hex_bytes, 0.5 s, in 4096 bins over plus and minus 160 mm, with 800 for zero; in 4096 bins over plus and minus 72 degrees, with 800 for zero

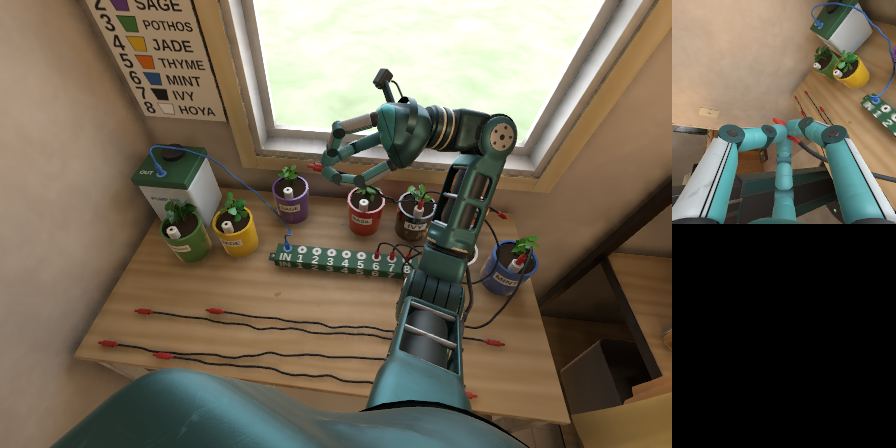R -13 338 388, -90 43 -6, 43 90 3, 2, tips 0 -5 145, 9 5 150, -11 6 150. Base. Head 41 52. Camera 764, 0 78 62, 100 0 0

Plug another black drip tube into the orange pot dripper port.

8D545C3A1962849813D8E800800800800800800800800800800800800800800
